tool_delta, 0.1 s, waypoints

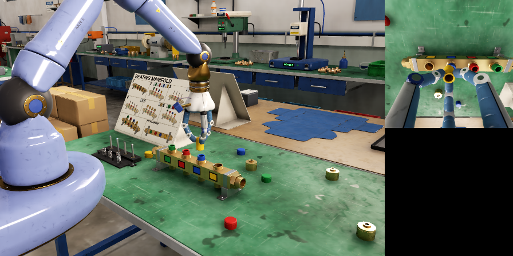R 14 348 1003, -1 100 0, -28 0 96, 18, tips 0 -17 146, 16 8 146, -14 8 146. Base. Camera 506, -1 30 95, 100 3 0

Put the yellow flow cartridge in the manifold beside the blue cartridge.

R460460509500500501485t500513494i485491492m515490491 B500499500
